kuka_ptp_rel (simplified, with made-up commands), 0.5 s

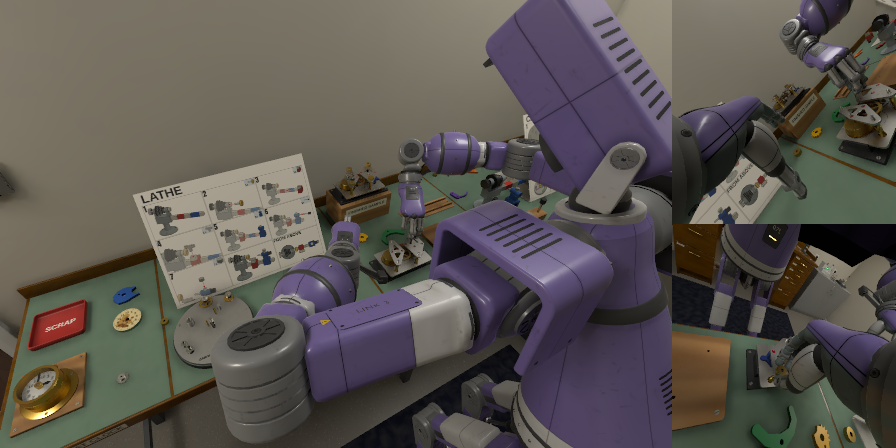R joints 99 19 -83 74 116 -93 -94, 430 -3 75, -8 1 -100, -86 50 7, 14, tips 15 33 124, 24 62 126, 6 61 125, -10 40 66. L joints 17 96 -24 139 -12 -20 87, 419 216 120, 42 -19 -89, -74 49 -45, 96, tips 15 12 123, 24 -105 124, 6 -106 125, -10 -40 66. Torso joints 445. Base. Camera -74 507 713, 66 -34 -67, -46 -89 0

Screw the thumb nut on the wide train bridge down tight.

R: PTP_REL {A1 -0.06, A2 -0.05, A3 -0.01, A4 0.00, A5 -0.06, A6 0.06, A7 0.02}
R: GRIP(0.0)
R: SET_thumb({thumb_x 2.1, thumb_y 18.5, thumb_z -7.5})
R: SET_index({index_x -1.7, index_y -9.4, index_z -3.2})
R: SET_middle({middle_x -0.5, middle_y -8.0, middle_z -4.7})
R: SET_ring({ring_x 0.0, ring_y 0.0, ring_z -3.1})
L: PTP_REL {A1 0.08, A2 0.03, A3 -0.10, A4 -0.02, A5 -0.11, A6 0.04, A7 0.12}
